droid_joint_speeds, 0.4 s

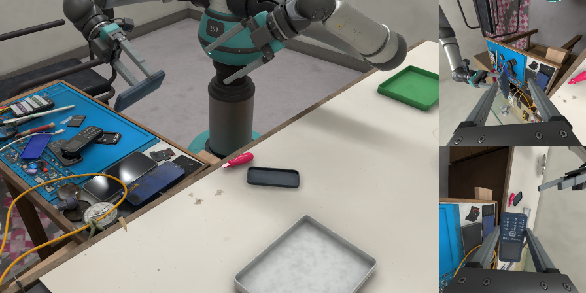R joints 87 30 -77 90 -58 53 -130, 436 107 191, -3 85 -53, -1 53 85, 55. L joints -25 77 56 125 123 -74 46, 323 227 230, 41 -68 -61, -3 65 -76, 66. Torso joints 26. Camera 912 733 606, -60 -52 -61, -65 76 0

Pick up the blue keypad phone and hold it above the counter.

[-0.45, 0.24, 0.42, 0.24, 0.37, -0.20, -0.39, 0.43, 0.05, 0.10, -0.21, 0.06, 0.25, 0.58, 0.11, 0.17, 0.000]
